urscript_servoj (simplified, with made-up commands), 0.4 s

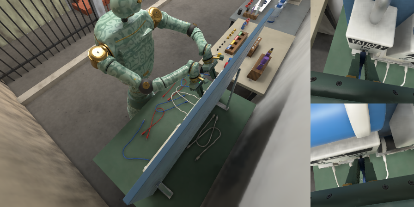R joints 72 -6 -72 65 66 -103 98, 578 73 1041, 51 0 -86, -1 -100 -1, 13. L joints 59 45 -57 103 71 -95 77, 571 252 1047, 55 1 -83, 1 -100 -1, 13. Torso joints 418. Base. Camera 726 -515 1859, -36 36 -86, 77 63 -6
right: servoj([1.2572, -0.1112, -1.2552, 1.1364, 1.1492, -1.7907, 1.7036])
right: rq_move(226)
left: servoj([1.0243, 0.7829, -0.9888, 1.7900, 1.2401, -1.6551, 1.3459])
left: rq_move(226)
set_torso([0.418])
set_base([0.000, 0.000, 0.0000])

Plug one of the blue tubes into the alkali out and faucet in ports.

right: servoj([1.2523, -0.1031, -1.2555, 1.1553, 1.1448, -1.7904, 1.7063])
right: rq_move(191)
left: servoj([1.0238, 0.7787, -0.9879, 1.7787, 1.2292, -1.6445, 1.3375])
left: rq_move(255)
set_base([0.000, 0.000, 0.0001])
